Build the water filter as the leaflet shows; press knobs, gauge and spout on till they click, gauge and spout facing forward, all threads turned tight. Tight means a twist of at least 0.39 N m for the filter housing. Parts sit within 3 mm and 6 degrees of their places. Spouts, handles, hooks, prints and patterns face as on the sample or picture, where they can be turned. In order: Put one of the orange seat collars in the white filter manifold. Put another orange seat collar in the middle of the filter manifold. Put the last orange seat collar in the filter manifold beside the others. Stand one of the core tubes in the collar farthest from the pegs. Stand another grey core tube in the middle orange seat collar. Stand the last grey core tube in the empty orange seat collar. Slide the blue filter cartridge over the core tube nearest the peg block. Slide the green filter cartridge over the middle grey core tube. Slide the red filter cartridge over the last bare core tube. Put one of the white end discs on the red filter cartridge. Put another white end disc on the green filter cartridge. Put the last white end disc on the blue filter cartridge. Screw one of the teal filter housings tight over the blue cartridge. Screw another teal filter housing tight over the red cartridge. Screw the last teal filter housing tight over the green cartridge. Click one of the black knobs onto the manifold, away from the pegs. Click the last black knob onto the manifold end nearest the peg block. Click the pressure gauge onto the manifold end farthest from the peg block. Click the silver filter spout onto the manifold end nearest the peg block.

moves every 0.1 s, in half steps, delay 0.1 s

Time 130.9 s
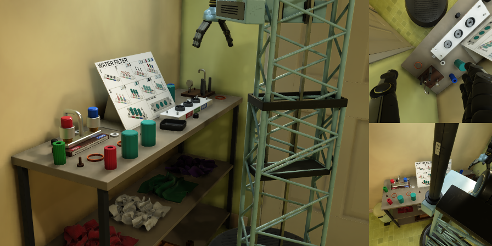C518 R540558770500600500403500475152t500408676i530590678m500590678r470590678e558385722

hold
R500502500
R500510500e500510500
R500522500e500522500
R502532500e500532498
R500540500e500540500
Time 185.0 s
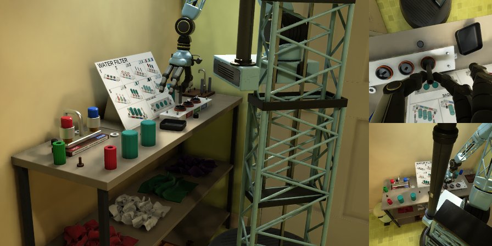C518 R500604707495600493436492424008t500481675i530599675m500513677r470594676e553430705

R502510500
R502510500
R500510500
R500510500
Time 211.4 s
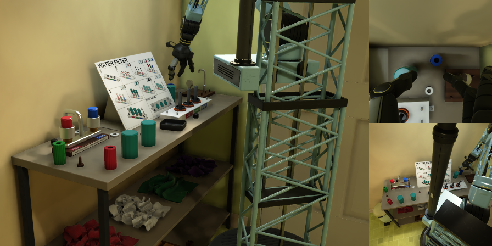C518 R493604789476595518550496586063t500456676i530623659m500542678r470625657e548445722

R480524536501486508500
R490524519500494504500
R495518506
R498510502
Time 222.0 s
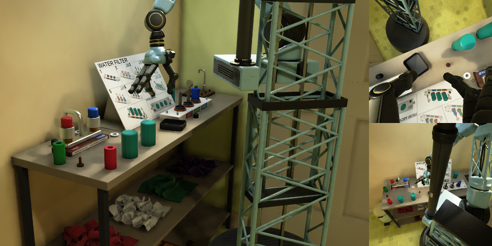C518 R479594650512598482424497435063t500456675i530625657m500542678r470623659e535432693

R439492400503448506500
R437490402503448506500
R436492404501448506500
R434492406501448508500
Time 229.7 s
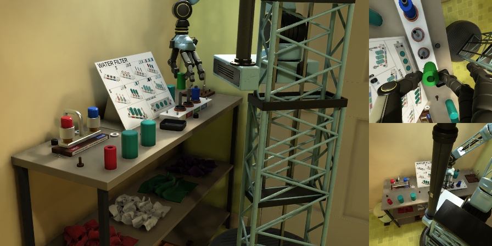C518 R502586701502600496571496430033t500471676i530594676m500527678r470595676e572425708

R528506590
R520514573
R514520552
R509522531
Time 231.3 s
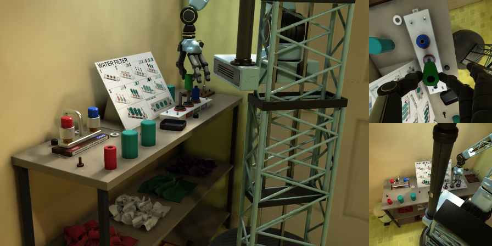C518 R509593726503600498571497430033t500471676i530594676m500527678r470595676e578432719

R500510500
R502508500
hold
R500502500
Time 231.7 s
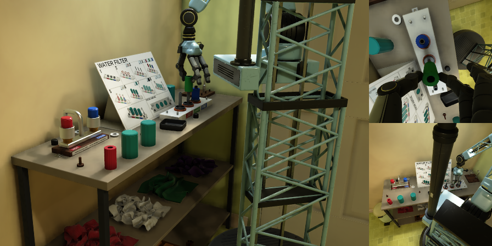C518 R509595726503600498571497430033t500471676i530594676m500527678r470595676e577433720

hold
hold
R500508500
R500520500
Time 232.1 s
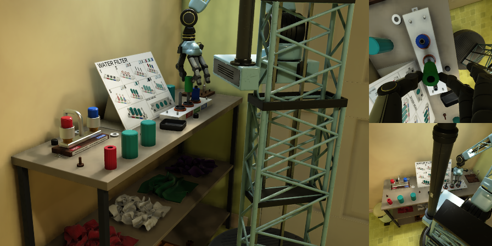C518 R509595726503600498571497430033t500471676i530594676m500527678r470595676e577433721

R500532500
R500540502
R500544500
R498546502
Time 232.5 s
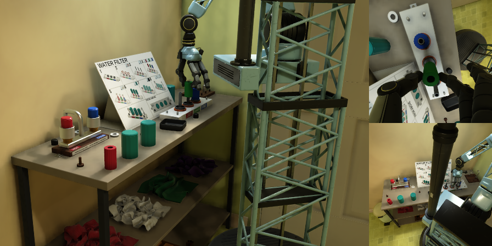C518 R509603726503600498571496430033t500471676i530594676m500527678r470595676e573437724

R498544502
R498540500
R500534500
R500526500
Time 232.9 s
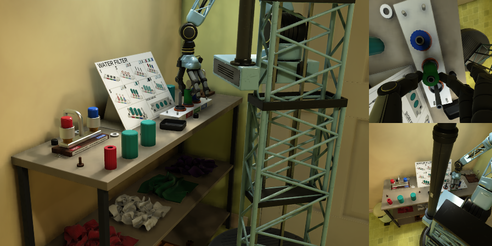C518 R509612726503600498571496430033t500471676i530594676m500527678r470595676e567442728

hold
R502506500
hold
hold
R500502500t500508498m500486497
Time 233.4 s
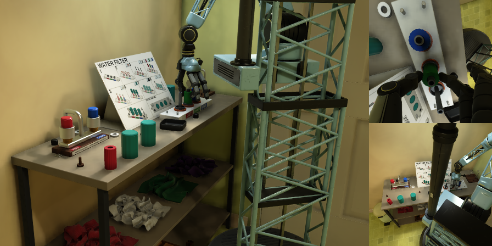C518 R509614726503600498571497430033t500471675i530594676m500527677r470595676e565444729

Rt500503499m500495499
R500500500t500499500m500500499
Rm500500499
Rt500499500m500500499
Rt500499500m500501500
Rt500497500i500502499m500502500r500502499
Rt500492500i500511495m500507501r500511494
Rt500491500i500520489m500508501r500519490
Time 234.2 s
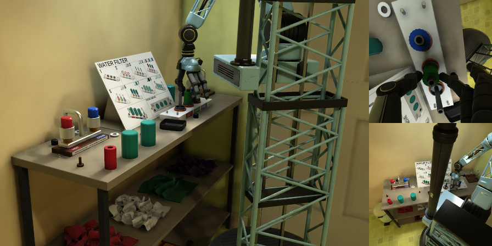C518 R509614726503600498571497430039t500468676i530594676m500530677r470595676e565444729

Rr500520488
Rt500497500i500515490m500503500r500515489
Ri500511492r500510492
R502490500t500496500i500510493m500503500r500510491
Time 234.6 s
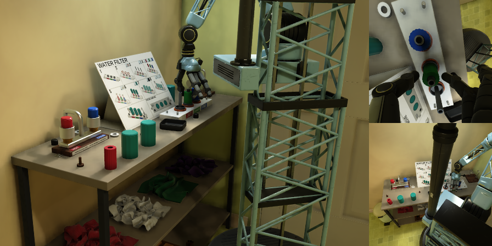C518 R509614726503600498571497430054t500460676i530614665m500538678r470615665e565444729

R500478500t500495500i500506495m500504500r500509492
R495458489m500504500r500505496
R489440475i500501498r500503497
R472448442i500504496r500504497
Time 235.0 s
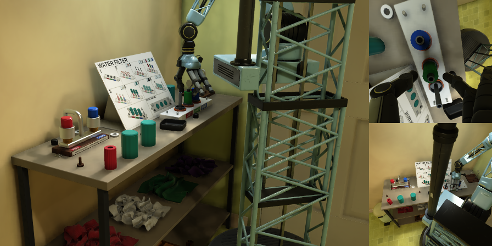C518 R508609725503600498571497430061t500457676i530622660m500541678r470621660e567441727

R454470408r500502498
R444492389i500505496
R443500385i500505496
R447502385i500503497r500503497
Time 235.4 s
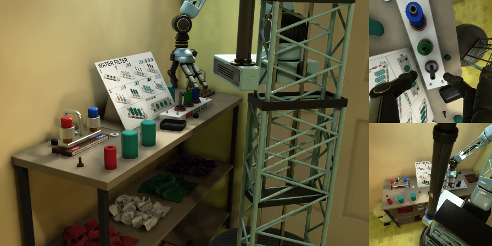C518 R500601709503600498571497429063t500456676i530622660m500542678r470623659e561435717

R447502385498500500500
R447502385i500501499
R449502383i500503497
R451502384
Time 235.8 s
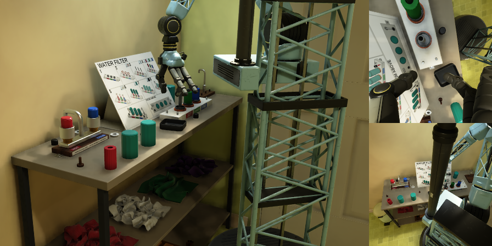C518 R488602684503600498571496429063t500456676i530622659m500542678r470622659e545436708

R451502384
R453502384
R455502382498500502500
R457502380
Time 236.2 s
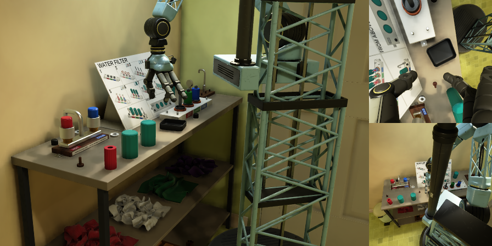C518 R477603659504600498571496429063t500456676i530622659m500542678r470623659e530438697

R457502380
R459502381
R463502381
R463500379
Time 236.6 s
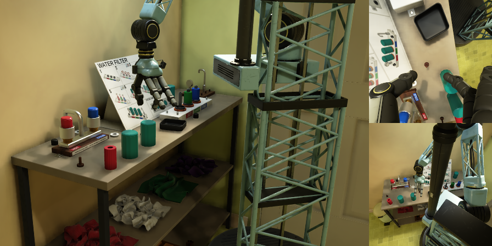C518 R469603637503600498571496429063t500456676i530622659m500542678r470623659e517442683

R465500379
R467502380
R467502380
R470502378
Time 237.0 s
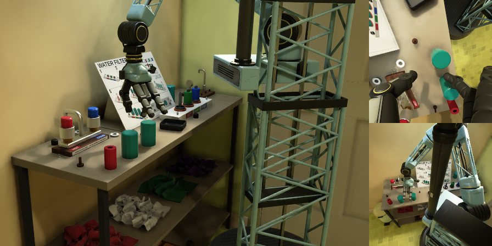C518 R460603611504600498571496429063t500456676i530622659m500542678r470623659e506447669

R472502376500500502500
R472502378
R473502380
R476504391498500502500
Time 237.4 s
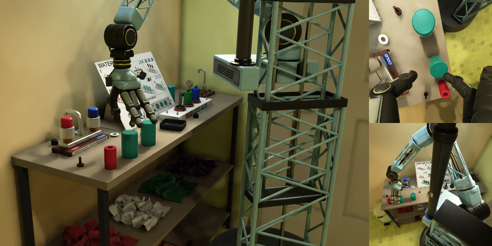C518 R453604582503600498571496429063t500456676i530622659m500542678r470623659e497454652

R479508401
R483514420
R487520436
R493522459
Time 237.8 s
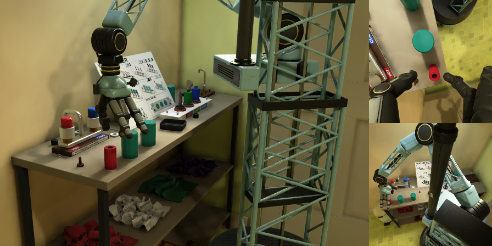C518 R448606560503600498571496429063t500456676i530622659m500542678r470623659e491462639

R497520477
R499516492
R498508498
hold
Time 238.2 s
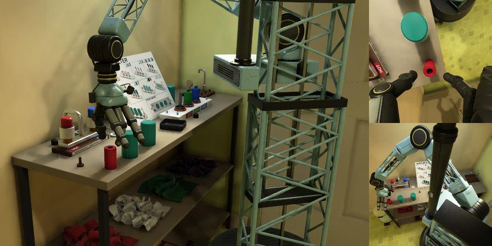C518 R446611554503600498571496429063t500456676i530622659m500542678r470623659e488467633

hold
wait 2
R502506500t500503500i500503498m500497500r500502498
R502514500t500505500m500495500
R502522498m500495500
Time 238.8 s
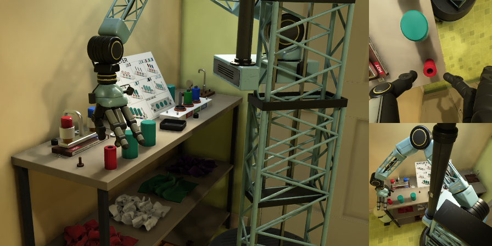C518 R446611554503600497571496429062t500456676i530623659m500542678r470622659e488467633

R500526498t500505500m500495500
R500528498t500505500m500495500
R500526500t500505500m500495500
R502522502t500505500m500495500
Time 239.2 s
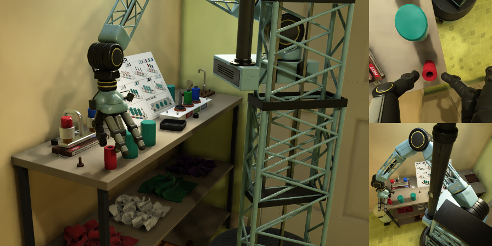C518 R446617554503600497571496429051t500461676i530624657m500536678r470622660e487471632

R502518502t500505500m500495500
Rt500505500m500495500
R500502500t500505500m500495500
Rt500505500m500495500
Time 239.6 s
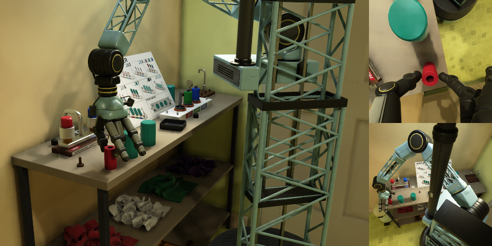C518 R446621554503600497571496429039t500467676i530625657m500530678r470622660e486473631

Rt500501500m500498500
Rt500504499i500497502m500492498r500502498
Rt500508497i500493506m500485495r500498502
Rt500511496i500492506m500482493r500494505
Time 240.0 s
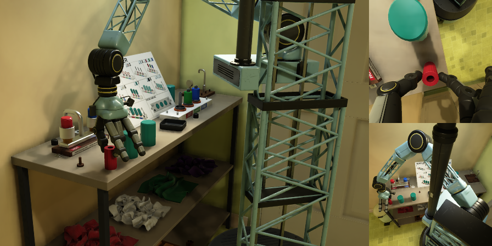C518 R446621554503600497571496429035t500469676i530623658m500527678r470621660e486473631

Ri500492506m500483494r500492506
R500498500t500512497i500492506m500482495r500491506
R500488500i500492505m500483495r500493505
R502472502i500492505r500492505
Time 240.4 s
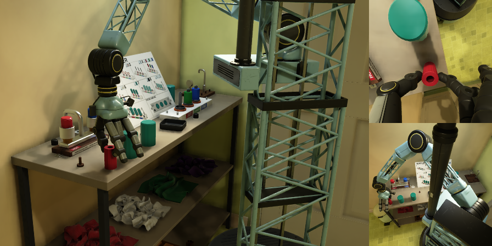C518 R446620554503600497571496429033t500470675i530613666m500526678r470611668e486473631

R505436509i500492505m500482494r500492505
R508406521i500493504
R515394544i500493504r500495503
R524402569i500493504r500496502
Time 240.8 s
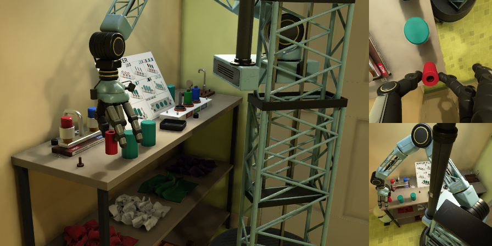C518 R447606557502600497571496429033t500470675i530604671m500526678r470604673e490464635

R532420590
R534436605i500494503r500498501
R537452613r500497501
R539464615
